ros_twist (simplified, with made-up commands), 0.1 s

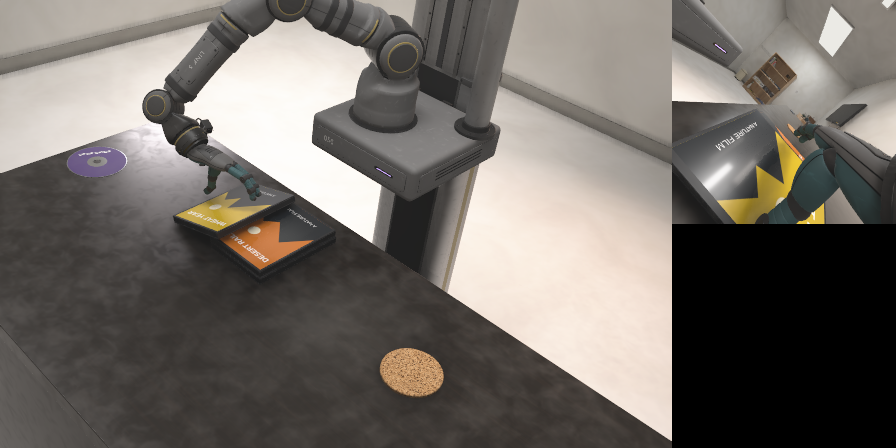R 455 -25 42, -4 41 -91, -8 91 41, 81, tips 13 -31 88, 18 110 89, 3 110 91. Camera 1227 895 879, -62 -52 -59, -70 71 10

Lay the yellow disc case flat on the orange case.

twist: {linear: {x: -0.001, y: -0.012, z: -0.021}, angular: {x: 0.00, y: 0.01, z: -0.08}}
gripper: {position: 0.081}
thumb: {thumb_x: -0.009, thumb_y: 0.030, thumb_z: 0.030}
index: {index_x: 0.000, index_y: -0.028, index_z: 0.014}
middle: {middle_x: 0.000, middle_y: -0.032, middle_z: 0.021}
